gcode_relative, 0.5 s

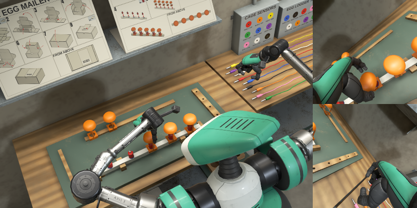R 531 -396 182, 1 1 -100, 90 43 1, 18, tips 17 24 107, 17 70 108, 6 44 74, -10 40 66, -21 39 59. L 502 108 136, -4 0 -100, -100 0 4, 62, tips 14 -7 124, 24 -84 125, 6 -85 125, -10 -42 57, -22 -41 51. Base. Camera -423 447 1306, 65 -27 -71, -46 -88 -9

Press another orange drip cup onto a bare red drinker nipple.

T1 G91 G1 X0.0 Y0.0 Z0.0 A0.0 B0.0 C0.0 S18.0
T2 G91 G1 X66.4 Y31.0 Z27.2 A-0.1 B-0.8 C0.0 S68.0
T2 M100 (thumb) 0.7 -1.5 0.1
T2 M100 (middle) 1.1 2.9 0.0
T2 M100 (ring) 0.1 3.1 5.8
T2 M100 (little) 0.0 2.7 8.9
